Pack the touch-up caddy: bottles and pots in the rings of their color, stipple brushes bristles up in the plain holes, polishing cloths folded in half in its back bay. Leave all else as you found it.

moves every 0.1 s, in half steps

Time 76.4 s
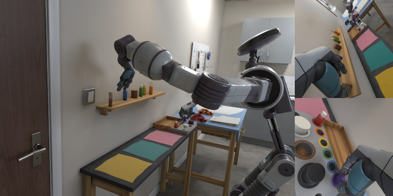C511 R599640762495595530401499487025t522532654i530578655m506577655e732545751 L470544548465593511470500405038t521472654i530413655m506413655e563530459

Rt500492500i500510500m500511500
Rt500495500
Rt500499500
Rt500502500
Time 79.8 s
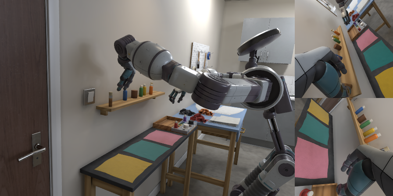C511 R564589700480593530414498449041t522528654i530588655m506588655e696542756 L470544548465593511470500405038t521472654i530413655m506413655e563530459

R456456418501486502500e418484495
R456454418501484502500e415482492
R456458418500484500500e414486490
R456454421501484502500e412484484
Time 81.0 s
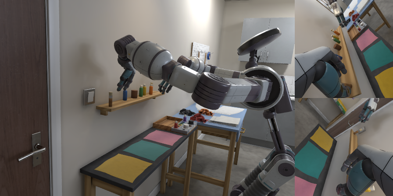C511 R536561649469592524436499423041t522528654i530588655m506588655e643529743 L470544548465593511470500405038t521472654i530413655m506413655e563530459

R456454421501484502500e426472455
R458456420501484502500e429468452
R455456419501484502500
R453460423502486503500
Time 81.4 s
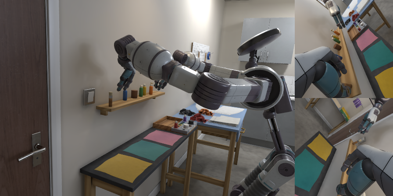C511 R526552633466591522445499417041t522528654i530588655m506588655e627523733 L470544548465593511470500405038t521472654i530413655m506413655e563530459

R447464430501486504500
R440470440500486503500
R436478448501486502500e443490445
R433486457501488502500e450490447
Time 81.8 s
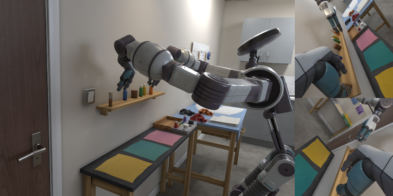C511 R513546620463591519453500412041t522528654i530588655m506588655e614520721 L470544548465593511470500405038t521472654i530413655m506413655e563530459

R431492466501490502500e455496451
R433498474500492503500e461502456
R433502479500492503500e461510456
R434502483500492503500e464512457
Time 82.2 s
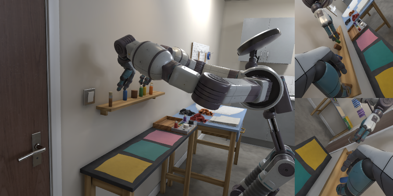C511 R499545615461591517459500409041t522528654i530588655m506588655e605520711 L470544548465593511470500405038t521472654i530413655m506413655e563530459

R436506486501492502500e467510457
R436504489501494502500
R436506489501494502500
R436508486501494502500
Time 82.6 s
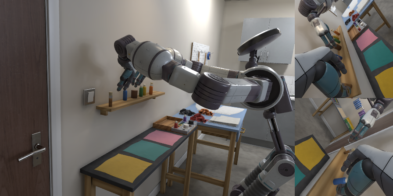C511 R486547613461591515464500407041t522528654i530588655m506588655e598522702 L470544548465593511470500405038t521472654i530413655m506413655e563530459

R436504486501494504500
R442504487501494504500
R450504492501496502500
R464502494501496502500
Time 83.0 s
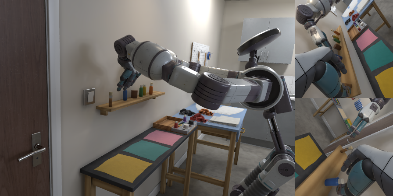C511 R474548610460590514467500406041t522528654i530588655m506588655e592524691 L470544548465593511470500405038t521472654i530413655m506413655e563530459

R478500496
R490500497
R497500500
hold
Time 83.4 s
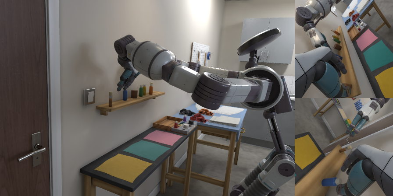C511 R472548610459590514468500405041t522528654i530588655m506588655e590525689 L470544548465593511470500405038t521472654i530413655m506413655e563530459

hold
R498508501e501496502
R496516501
R494526502
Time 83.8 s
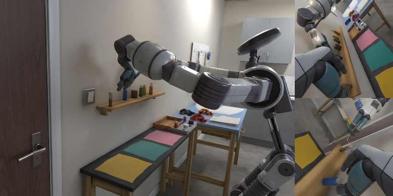C511 R472550610458590514468500405041t522528654i530588655m506588655e590524689 L470544548465593511470500405038t521472654i530413655m506413655e563530459

R494532502
R492532503
R494528502
R496528501
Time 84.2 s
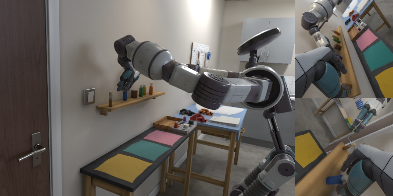C511 R470556611459590514468500405041t522528654i530588655m506588655e590528689 L470544548465593511470500405038t521472654i530413655m506413655e563530459

R496526501
R497524502
R498518501
R500510500
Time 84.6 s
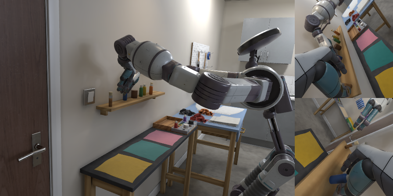C511 R470561611459590514468500405041t522528654i530588655m506588655e590531689 L470544548465593511470500405038t521472654i530413655m506413655e563530459

hold
R500500500
hold
Rt499503500i500496500m500497500
Rt499506500i500493500m500494500
Rt500506500i500493500
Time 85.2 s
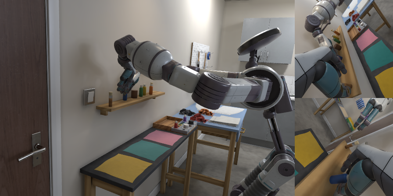C511 R470561611459590514468500405035t521530654i530585655m506585655e590532689 L470544548465593511470500405038t521472654i530413655m506413655e563530459

Rt500506500i500493500m500494500
Rt500505500i500493500m500494500
Rt500505500i500493500m500494500
Rt500500499i500498499m500494499
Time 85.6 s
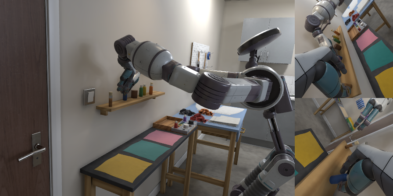C511 R470561611458590514468500405023t521535654i530578656m506578655e590532689 L470544548465593511470500405038t521472654i530413655m506413655e563530459

Rt500500499m500494499
Rt500506498i500494498m500499499
Rt501512498i499492499
Rt501514497i499491498m500499499
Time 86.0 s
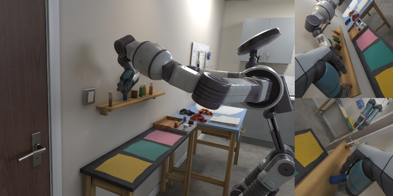C511 R470561611459590514468500405021t521535653i530576655m506576654e590532689 L470544548465593511470500405038t521472654i530413655m506413655e563530459

Rt501512498
Rm500496499
hold
Rm500497499
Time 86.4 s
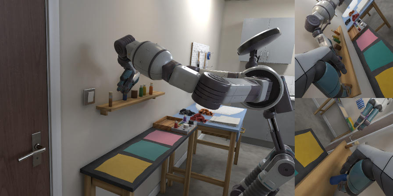C511 R470561611458590514468500405020t521535654i530576655m506576655e590532689 L470544548465593511470500405038t521472654i530413655m506413655e563530459

Rt502513497
hold
R500498500i500491498
R502492499
R504482499t502513497i500490497
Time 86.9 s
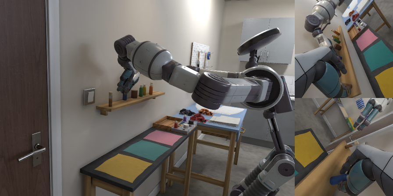C511 R470560611459590514468500405020t521536654i530576656m506576655e590531689 L470544548465593511470500405038t521472654i530413655m506413655e563530459

R510470497e505478507
R517464496t502514497e507472510
R531472495500502500500
R545484497499504498500m500496499
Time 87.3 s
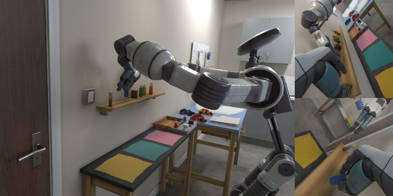C511 R473554610458590515467500405020t521536654i530576655m506576655e591527691 L470544548465593511470500405038t521472654i530413655m506413655e563530459

R560494501499506498500m500496498
R571498503499506498500t502514496i499489497
R586500503500506500500e535490559
R597502505500508500500e544484565
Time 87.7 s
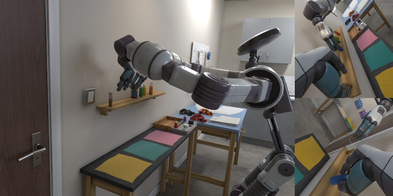C511 R488553610459590516463500407020t521536654i530576656m505576654e597526702 L470544548465593511470500405038t521472654i530413655m506413655e563530459

R601504511499510498500
R599506522499512498500
R592518540499512498500
R583522554499514498500
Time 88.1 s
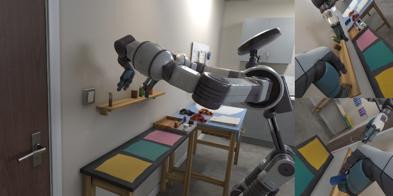C511 R508555614460589519456499410020t521536653i530576656m505576654e608524716 L470544548465593511470500405038t521472654i530413655m506413655e563530459

R570528568498516497500e563506568
R560530577499516496500
R552532583500514497500
R549534583499514498500
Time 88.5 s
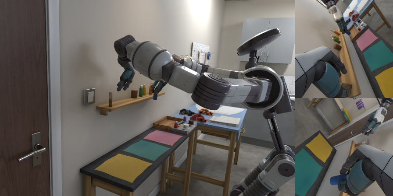C511 R522561630463590523446499416020t521536653i530576656m505576654e622527729 L470544548465593511470500405038t521472654i530413655m506413655e563530459

R548536584499516498500e575516557
R549536586500516497500
R548532584502514499500
R549536583500514500500
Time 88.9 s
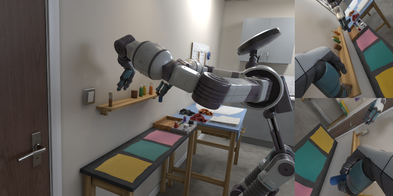C511 R532568647466590526438499422020t521536653i530576656m505576654e638531740 L470544548465593511470500405038t521472654i530413655m506413655e563530459

R549534583500516500500
R549534586499516498500e585514540
R548534584499516498500e586512537
R548534584500516500500e588514533
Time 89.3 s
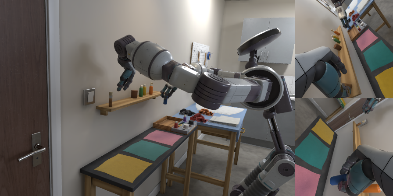C511 R542575665468590529429498429020t521536653i530576656m505576654e656535749 L470544548465593511470500405038t521472654i530413655m506413655e563530459

R549534583502516499500e587516529
R548532584502514499500e589512525
R549534583499514498500e591514521
R549536583499516498500e592514518
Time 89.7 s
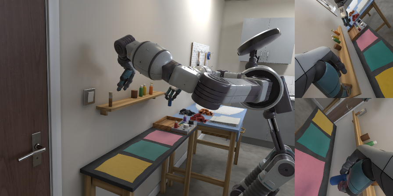C511 R553583682472590532422498437020t521536653i530576656m505576654e675539754 L470544548465593511470500405038t521472654i530413655m506413655e563530459

R548534584500516500500e591510514
R548536584500516500500e590508509
R548532584500516500500
R549534583500516497500
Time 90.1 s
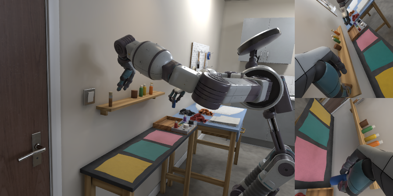C511 R563590700476590535416498447020t521536653i530576656m505576654e694541756 L470544548464593512470500405038t521472654i530413655m506413655e563530459

R549536583500514497500
R548534584500514500500
R549534586500516500500
R549534586500516500500
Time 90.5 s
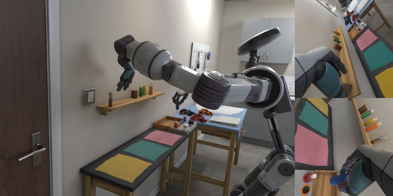C511 R574597717480591537410498456020t521536653i530576656m505576654e711542755 L470544548465593511470500405038t521472654i530413655m506413655e563530459

R548534584500516500500
R548534584500516500500
R546532582500516500500
R546534578500514500500
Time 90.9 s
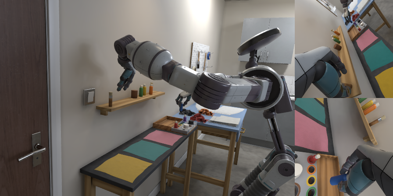C511 R584604734484591539406498466020t521536653i530576656m505576654e726541753 L470544548465593511470500405038t521472654i530413655m506413655e563530459

R541538571500512500500
R535546563500512500500
R528554549500510500500
R520560535
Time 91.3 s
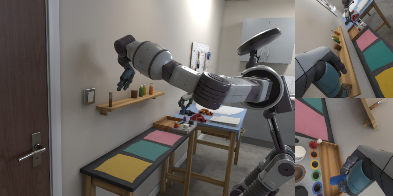C511 R592613748487591539403498474020t521536653i530576656m505576654e734541751 L470544548465593511470500405038t521472654i530413655m506413655e563530459

R510562517502502499500
R505560507
R500556500e486504505
R500550500e488506504
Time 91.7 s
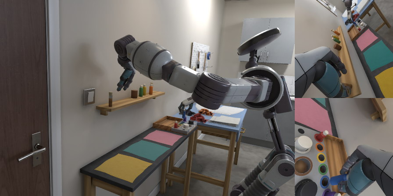C511 R594626750488591540403498475020t521536653i530576656m505576654e733543751 L470544548465593511470500405038t521472654i530413655m506413655e563530459

R500536500e490506503
R502526499m501497499
R500510500
hold
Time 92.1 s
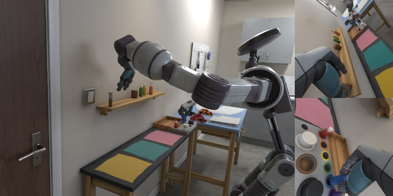C511 R594632750488591540403498475020t521536653i530576656m506576654e731544751 L470544548465593511470500405038t521472654i530413655m506413655e563530459

R499500498498500501500
hold
hold
R501504502498500501500
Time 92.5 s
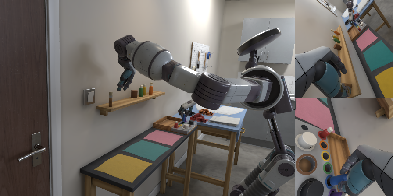C511 R593632750488591540403498475020t521536653i530576656m506576655e731544751 L470544548465593511470500405038t521472654i530413655m506413655e563530459

R502508503496500501500
R501512504496500501500
R500512503497500502500
R500512500
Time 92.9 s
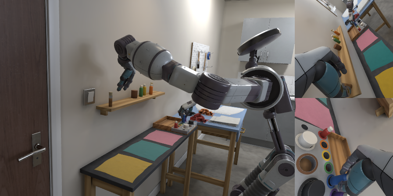C511 R593634751487592537403496475020t521536653i530576656m506576655e731544751 L470544548465593511470500405038t521472654i530413655m506413655e563530459

R500510500
R500512500
R500514500
R500518500
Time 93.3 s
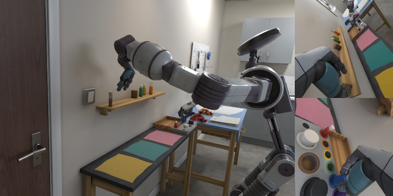C511 R594637751486592537403496475020t521536653i530576656m506576655e731545751 L470544548465593511470500405038t521472654i530413655m506413655e563530459

R500518500
R500518500
R500516500
hold
